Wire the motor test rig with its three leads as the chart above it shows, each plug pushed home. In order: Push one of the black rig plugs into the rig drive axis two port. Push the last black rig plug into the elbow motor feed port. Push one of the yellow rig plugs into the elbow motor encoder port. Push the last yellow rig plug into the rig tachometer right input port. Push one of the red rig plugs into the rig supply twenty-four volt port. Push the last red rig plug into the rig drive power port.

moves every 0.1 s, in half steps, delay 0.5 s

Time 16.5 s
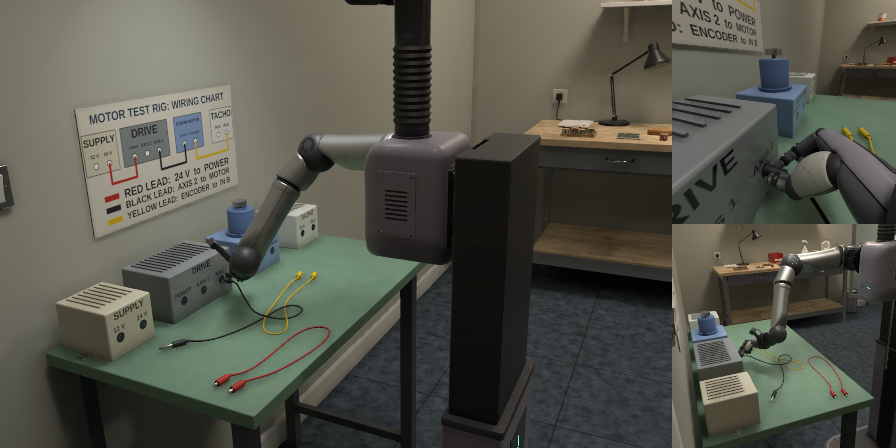C518 R427655627434565537548500587000t512531604i513551606m505538553r491536547e488572605

R498498498t500496499i500503499
Rt501492500i500507499m500498503r500499504
Ri500505499m500499503r500498505
Ri500502499m500499506r500498506
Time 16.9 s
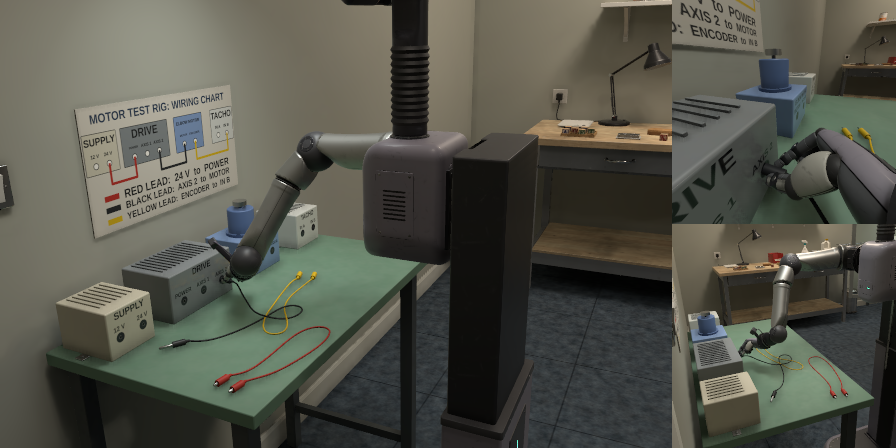C518 R427655627433565536548500588004t512529605i513553607m505538553r491536547e488571605

Rm500500505r500499504
R502496498i500499500m500500505r500500503
R507482495m500500502r500500502
R517466489m500500502
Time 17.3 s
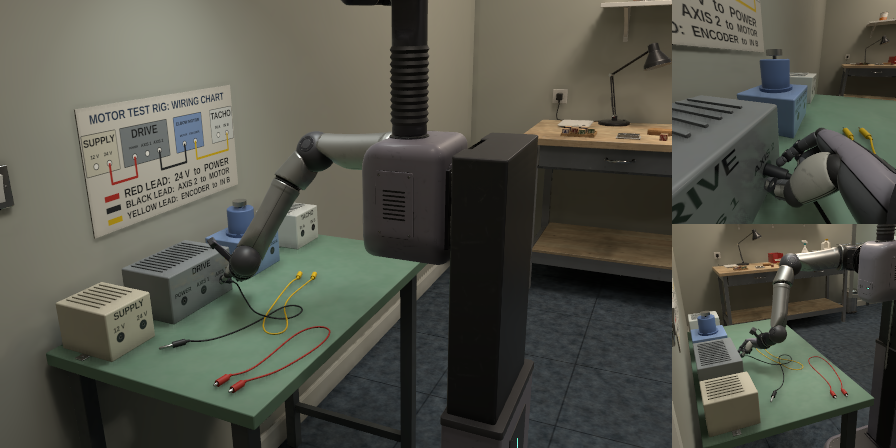C518 R427655627433565536548500588012t512523604i513559606m505536555r491535550e488571605

R531454482m500500502
R544450475
R552454470
R551460472
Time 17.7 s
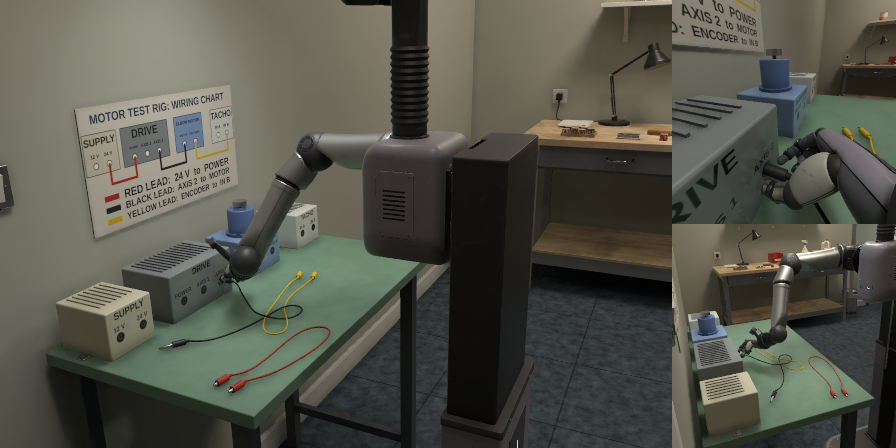C518 R427654626433565536548500588014t513521605i513559605m505536560r491534555e488570605

R535474479
hold
hold
hold
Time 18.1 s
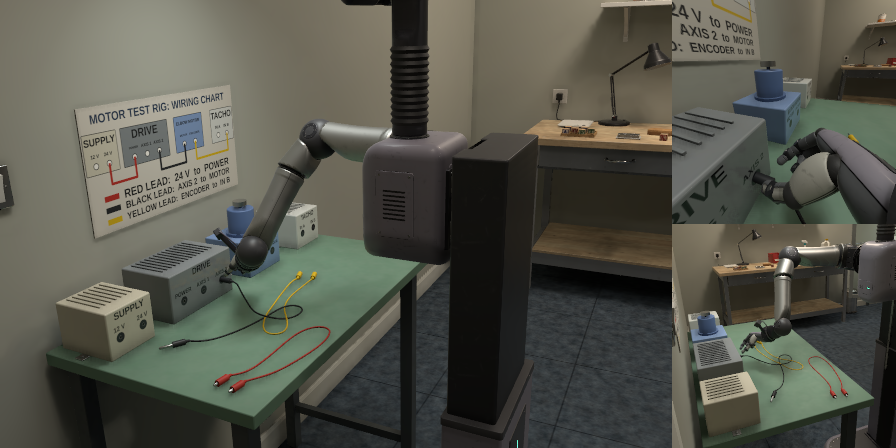C518 R433647623433565536548500588014t513521605i513558605m505536562r491534555e491562608

hold
hold
R495498476500488500500
R488498452500474500500
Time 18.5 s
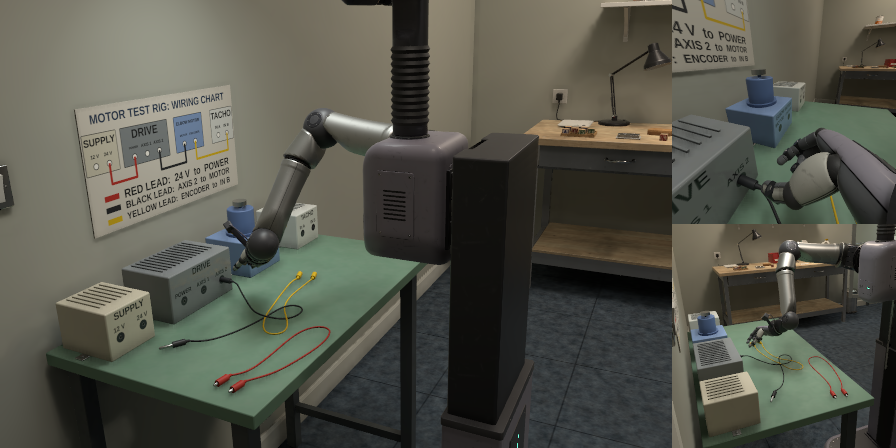C518 R438644621433565536548500588014t513521605i513558605m505536562r491534555e492559609

R480498422500456500500
R475502402500442500500
R471506389500434500500
R468514384500430502500
R467522382500430502500
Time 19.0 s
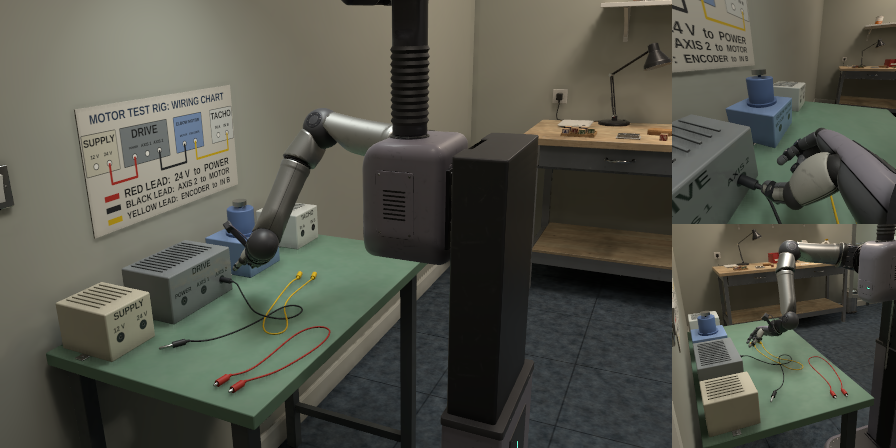C518 R437644619432565534545500589014t513521605i513558605m505536562r491534555e492558609

R467530382500430502500
R466538384500432500500
R469540391500434500500
R473536410500446500500
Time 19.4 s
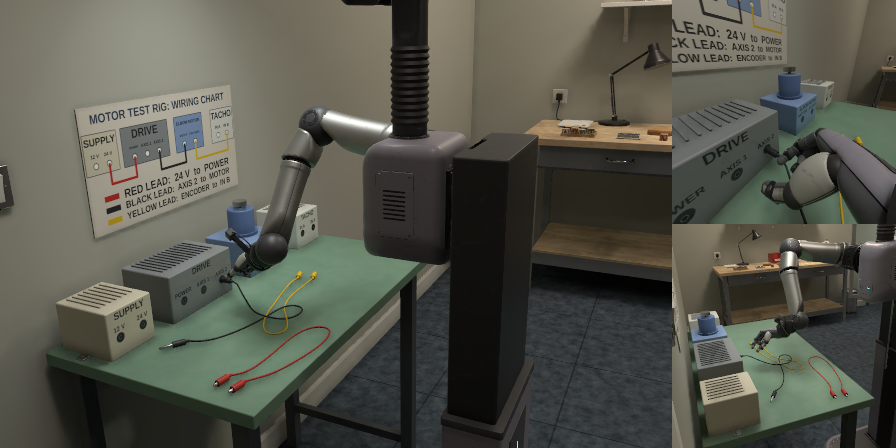C518 R432644602425565510513500599014t513521605i513558605m505536562r491534555e489557604

R480528432500458500500
R488518461500476500500
R496508481500488500500
hold
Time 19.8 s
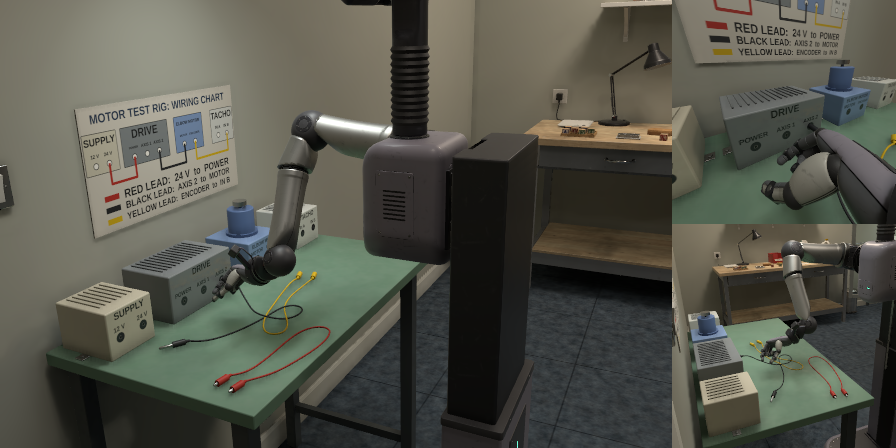C518 R427650581426565479473500596014t513521605i513558605m505536562r491534555e485560598

hold
hold
R482506490
R464516480
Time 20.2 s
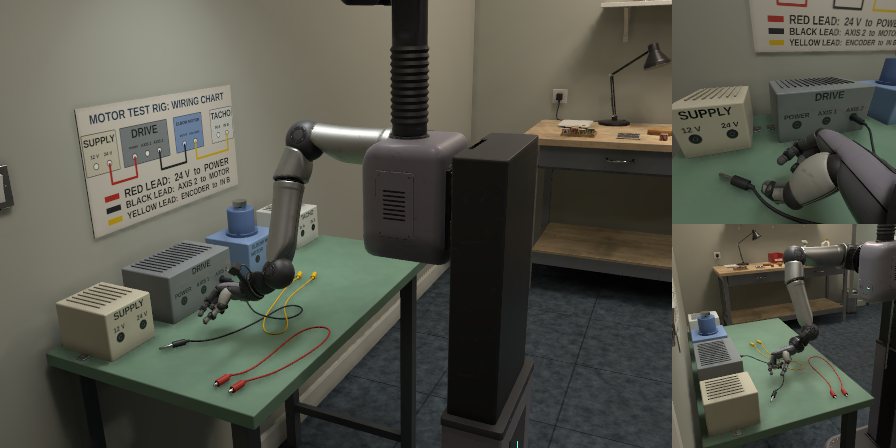C518 R424654570433565463452500588014t513521605i513558605m505536562r491534555e483563596

R449524470500502500500
R445528469
R457530474
R469530481
R484530488
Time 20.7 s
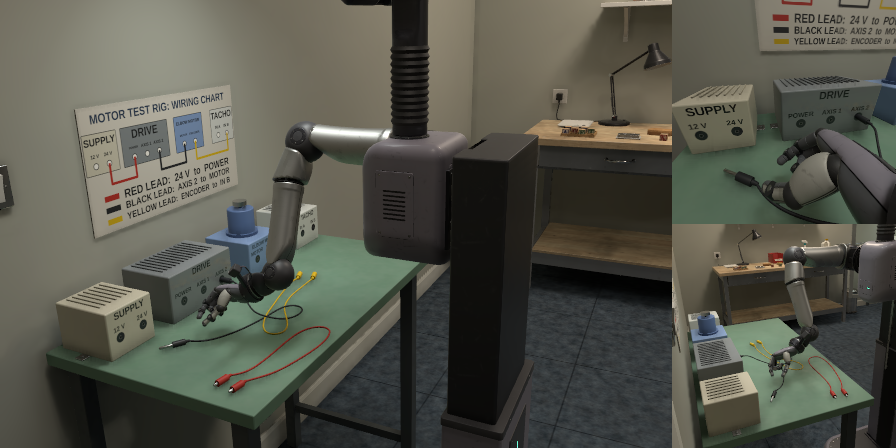C518 R422655569434564462451500587014t513521605i513558605m505536562r491534555e482565594

R491528494
R497520497
R498510498
hold
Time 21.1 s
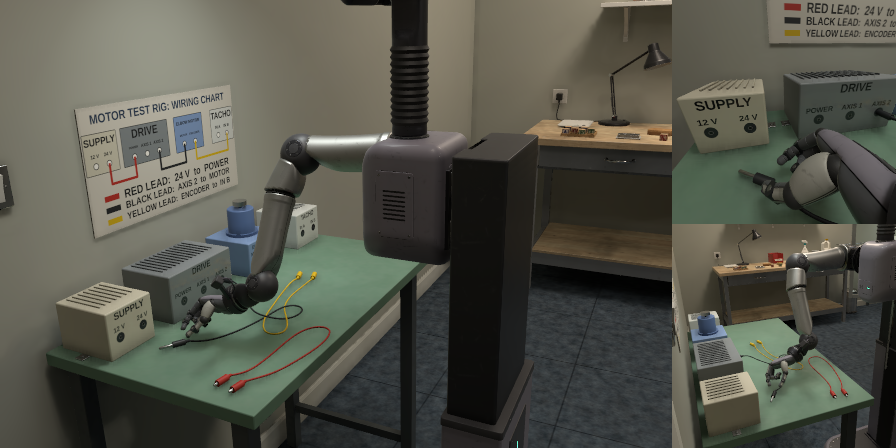C518 R413660564433565463451500587014t513521605i513558605m505536562r491534555e480572589

Rt500505500i500496500
hold
Rt500505500i500495500
Rt499505500i500495500
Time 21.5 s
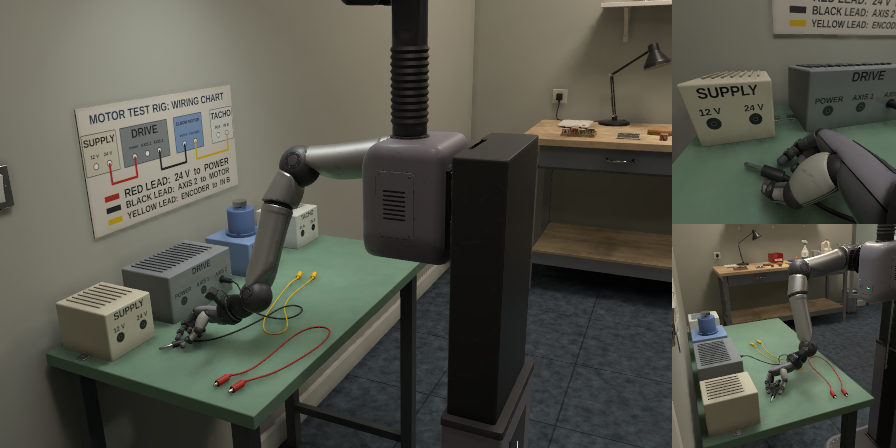C518 R412665563433565463451500587014t513521605i513558605m505536562r491534555e480576587

Rt499505500i500495500
Rt499505500i500495500
Rt499502499i500498499
Rt500506498i501495498m500500499
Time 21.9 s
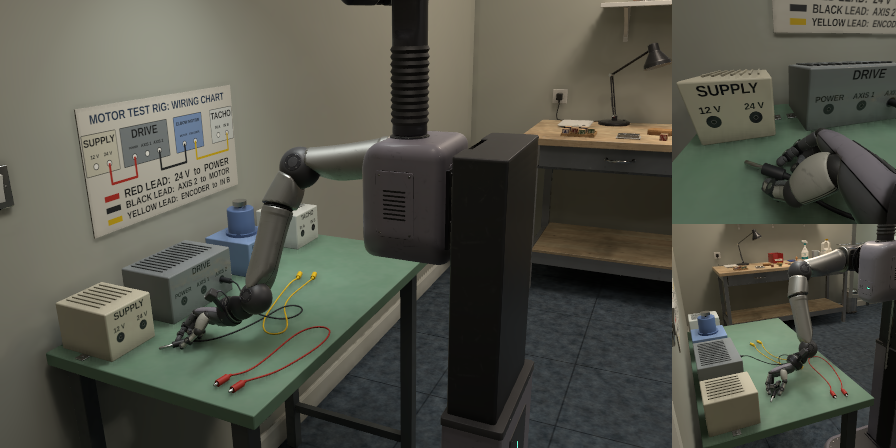C518 R412665563433565463451500587008t513525605i513555605m505536562r491534555e480576587

Rt501510496i502491496m500500497r500500498
Rt500507498i501494499
Rt500505498i500496499m500500497r500500497
Rt500504499m500500497
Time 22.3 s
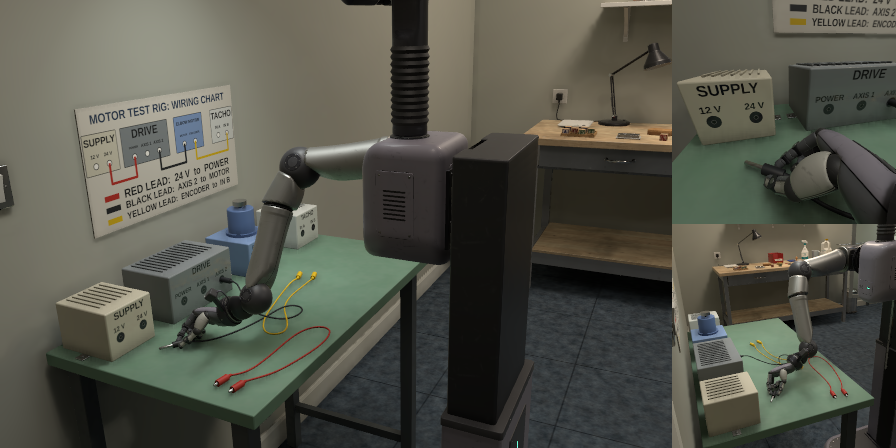C518 R412665563433564463451500587003t513528605i513551606m505536562r491534555e480576587

Rr500500498
Rm500500498r500501498
hold
hold
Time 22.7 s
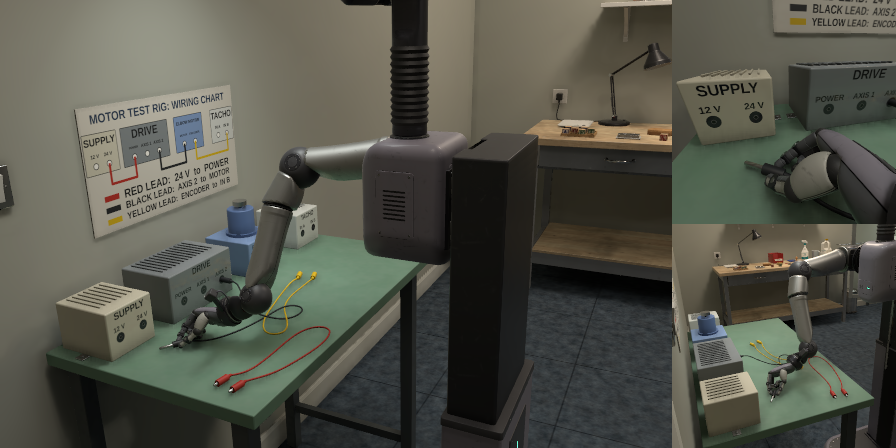C518 R412665563433565463451500587002t513529604i513551605m505536560r491534553e480576587

R502480500
R505460505500502500500
R517450526500508500500
R532454550500516500500
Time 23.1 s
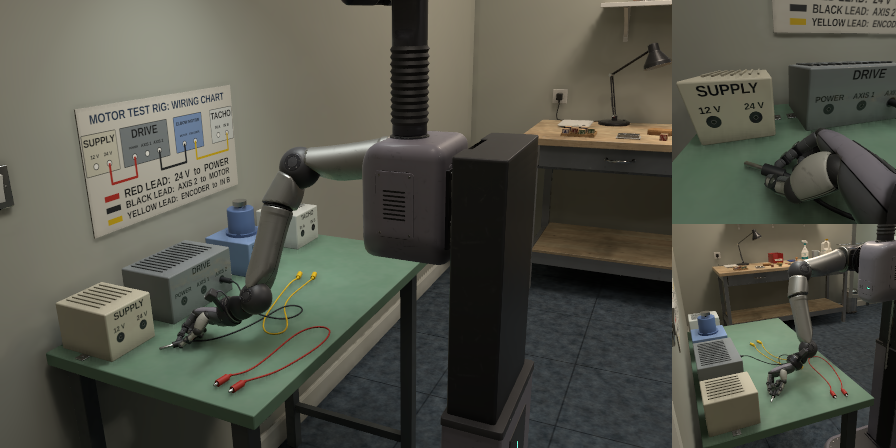C518 R412665563433564463451500587003t513528604i513551605m505536557r491535550e480576587

R548464578500526500500
R562470598500534500500
R570474610500538500500t501506498i501495498
R571476612500538500500t501508498i501493498m500501499r500501499
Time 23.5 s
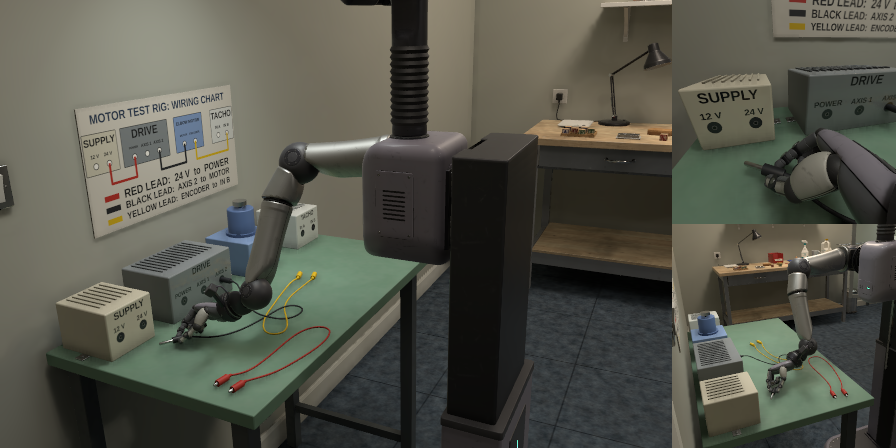C518 R412660564433564464453500588003t513528604i513551605m505536557r491535550e480571589

R571478612500538500500i501492498m500501498r500501498
R571482612500540500500t501509497m500500498
R571484614502540500500t501510497i502490497m500500498r500501498
R571488614502540500500t500507498i501494498
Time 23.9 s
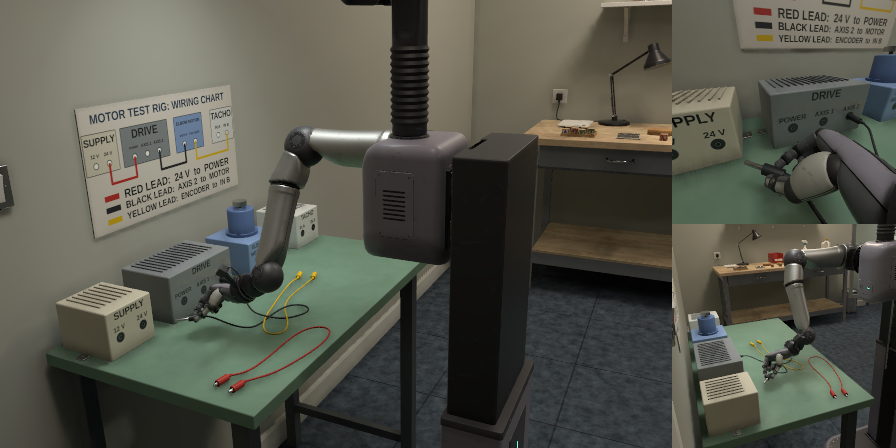C518 R422655580427564476469500595003t513528604i513551605m505536557r491535550e484564597

R571488614502540500500t500505498
R571492614500540500500t500504499i500496499m500500501r500499501
R571494614500540500500
R571496614500538500500m500500502r500499502
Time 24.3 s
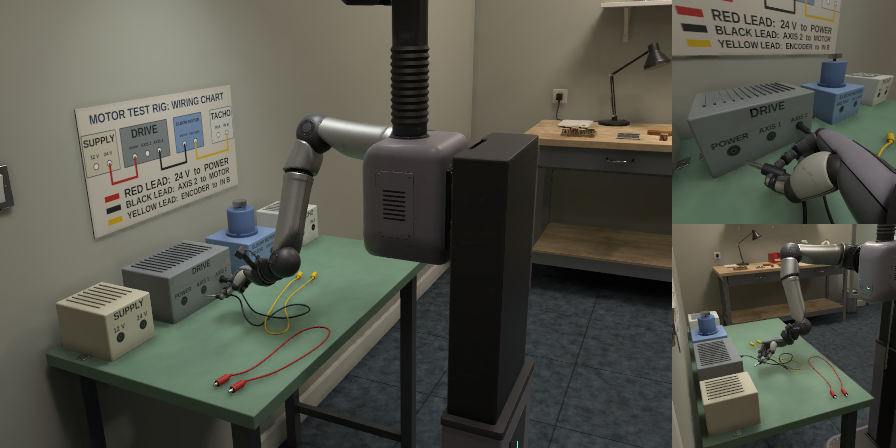C518 R434651601424564493491500600002t514529604i513551605m506537554r491536548e490560607

R571498614500538500500
R569498614500540500500
R566500611502540500500
R559504605502536498500
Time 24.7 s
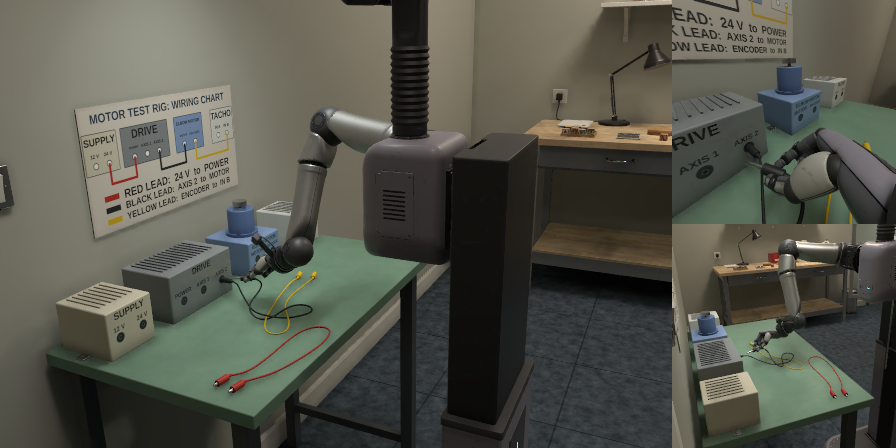C518 R446650621424564511515500599003t513528604i513551605m506537554r491536548e498558616

R532512585500526500500
R503520562500516500500
R477524540500508500500
R466524525
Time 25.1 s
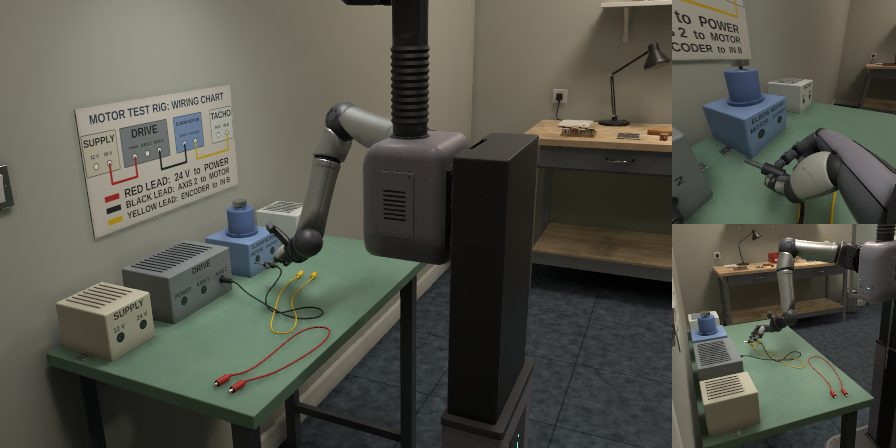C518 R458650642429564528537500593003t513528604i513551605m506537556r491535549e507557622

R472516514
hold
hold
hold
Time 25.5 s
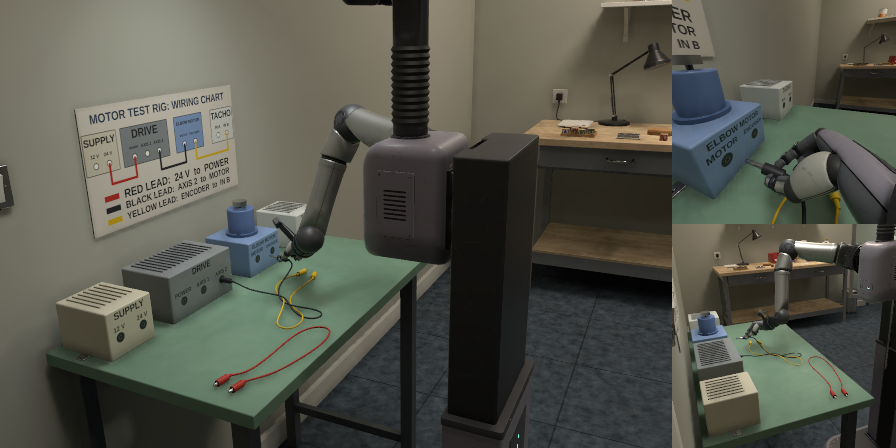C518 R460653655433564537548500588003t513528604i513551605m506537556r491535549e509560624

hold
hold
hold
hold
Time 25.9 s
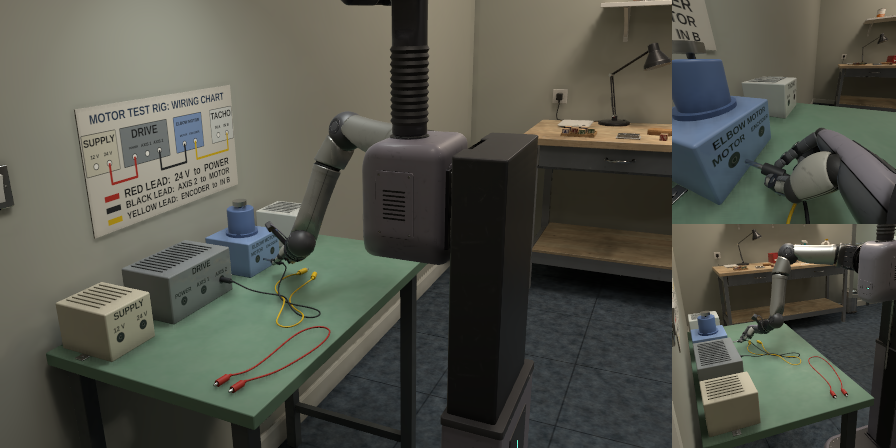C518 R457655657433564537549500587003t513528604i513551605m506537556r491535549e507563623

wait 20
R491498502499498496500
R484496507497494493500
R480496508497494493500
R482496508497494495500t500504499i501494498
R485498505
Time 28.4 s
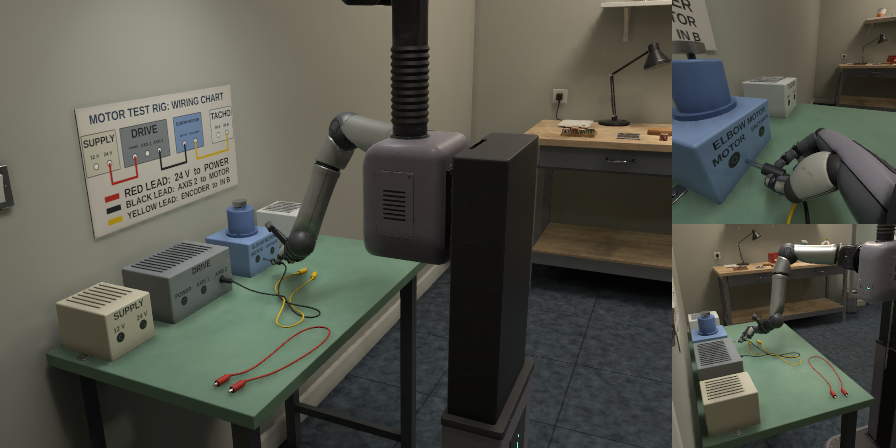C518 R457655657433564537549500587003t513528604i513551606m506537556r491535549e507563623

R487498505
R489498504
R489498504
hold
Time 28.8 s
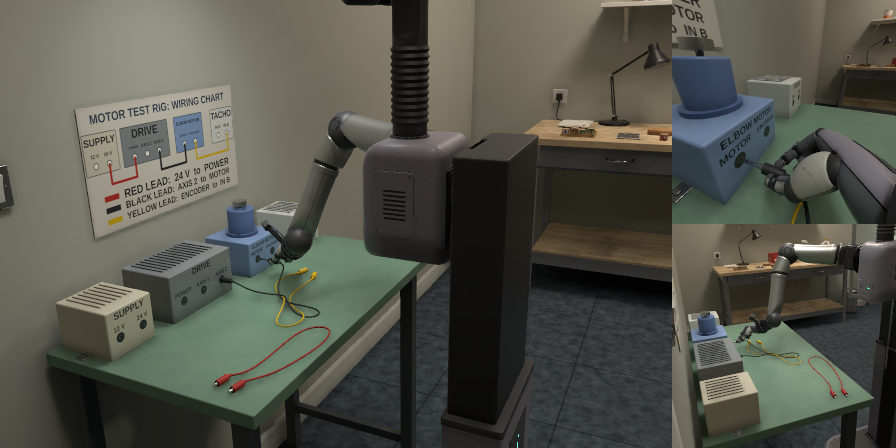C518 R454655658434567534546500589003t513528604i513551605m506537556r491535549e506562623

hold
hold
hold
hold
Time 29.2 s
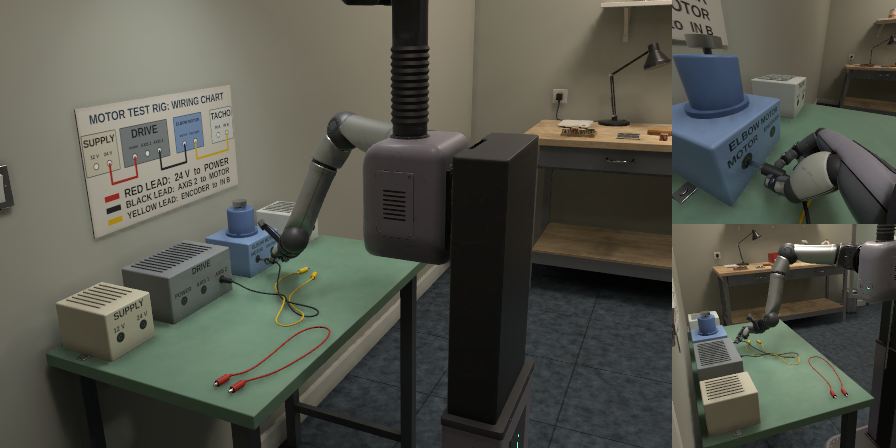C518 R452655659434568533545500589003t513528605i513550605m506537556r491535549e505563622

hold
R502498500t501509497i501492497
R500498502t501513496i502489496m500500499r500500499
R495498505m500500498
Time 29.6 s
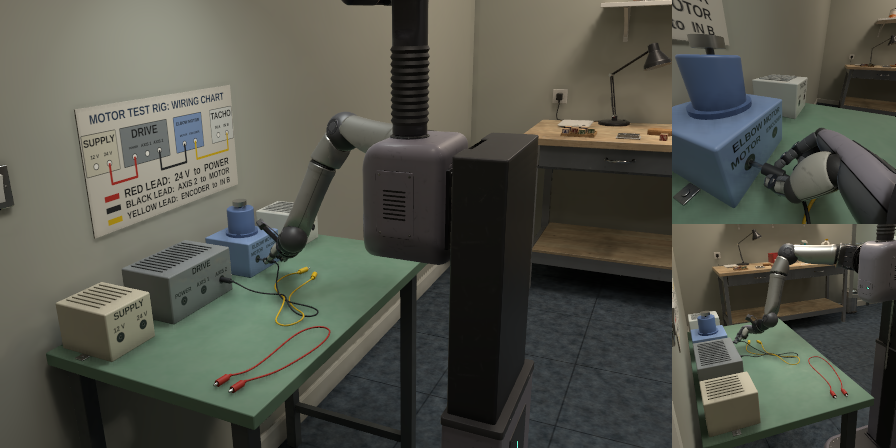C518 R451655660434568533545500589003t513528605i513550605m506537556r491535549e505563622

R486498507i502489496r500501498
R482496506m500500498
R479496503t502514495i502487495
R477496503t504516494i503485494
R474498505t504519493i503482493
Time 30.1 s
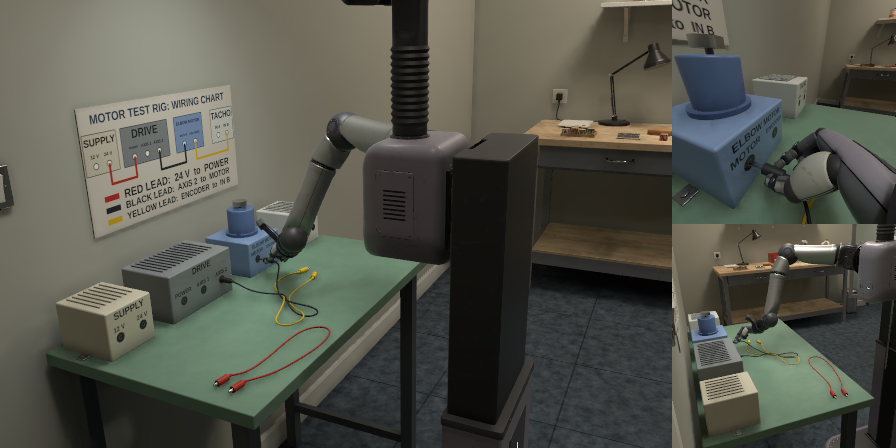C518 R451655660434568533545500589002t513529604i513550605m506537555r491535549e505563622

R474498505t504521491i504480491
R472496506t505524489i505477489
R469498510t506526488i505475487
R467498511
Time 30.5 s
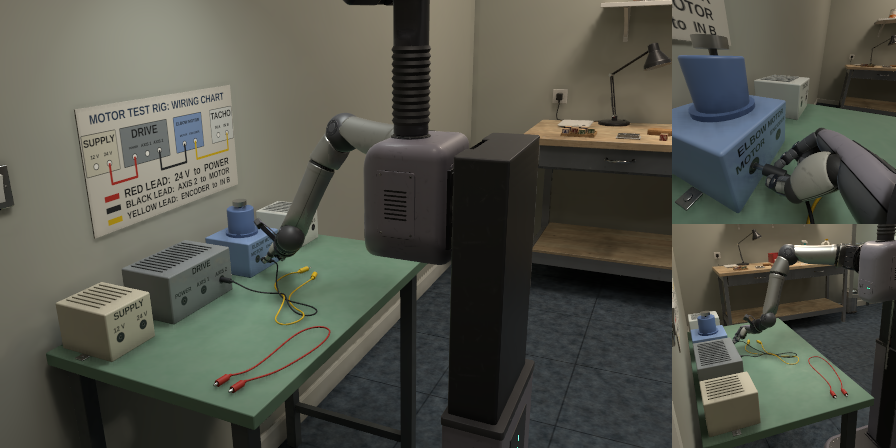C518 R449655661434568533546500589002t512529604i514550605m506537553r491536547e504564621

Rm500501500
hold
hold
hold
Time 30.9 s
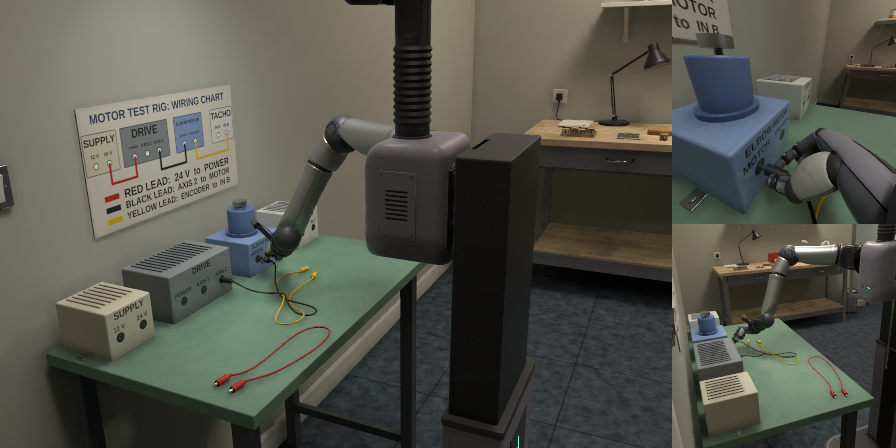C518 R447655662435568534546500589001t511530604i513550605m506537553r491536547e503565620

R492498500
R498498498t506519492i504481492
Rt502507498i501493498
Rt499499500i500501500
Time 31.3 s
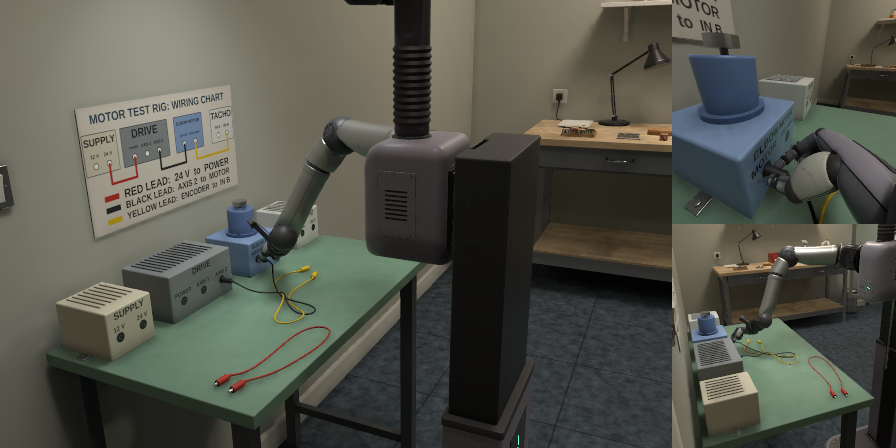C518 R445655663435568534546500589001t511530604i513550605m506538553r491536547e502565620

Rt499498500i500502500
R496498499500500500500t500497500i500503500
Rt500496500i500503500
Rt501493500i500506500m500498503r500499503
Ri500504500m500500505r500498505
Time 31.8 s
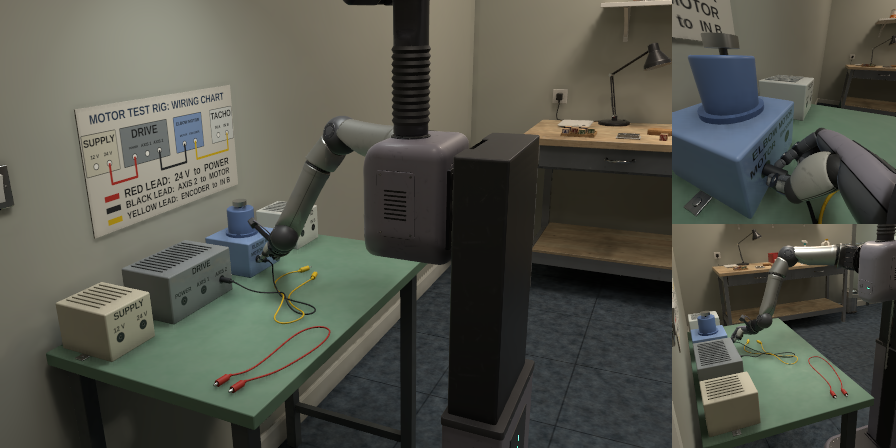C518 R446655663435568533546500589002t512529604i513551605m506538553r491536547e503565620

Ri500502500m500500505r500498506
Rm500500505
R503496497t501499500m499499504r500500503
R508482493m499500502
